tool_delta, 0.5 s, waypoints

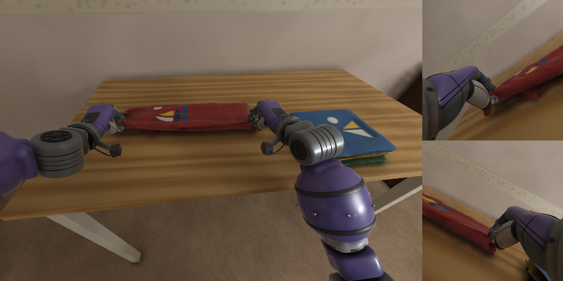R 130 326 406, -24 81 54, -9 -57 81, 0, tips 15 49 121, 21 57 126, 4 54 124, -13 50 122. L -282 328 393, -6 82 57, 9 57 -81, 0, tips 17 -44 122, 23 -60 126, 5 -58 126, -13 -52 122. Base. Head -6 45. Camera 376, 0 71 71, 100 0 0

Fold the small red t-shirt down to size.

R502473498500501500500t506530481i499474488m501491495r500501500 L499523500500500500501t503467480i496526488m500514493r500501500 B500500500
